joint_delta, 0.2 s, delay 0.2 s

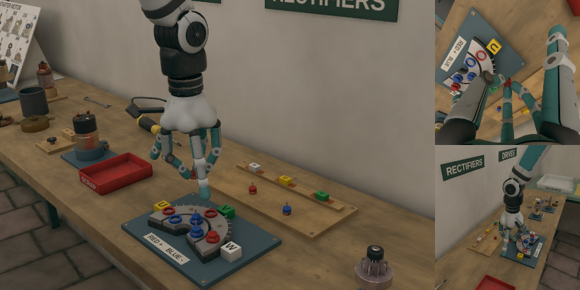R joints -7 38 115 0 27 12, 526 58 905, 1 0 -100, 100 -8 1, 11, tips 0 -13 146, 99 -32 140, 8 11 146, -8 11 146, -100 -33 140. Torso joints 778. Camera 98 -645 1309, 52 76 -40, 81 -59 -5

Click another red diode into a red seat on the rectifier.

R512463612500427538489t500509495i500500501m495494496r505494496l501500501
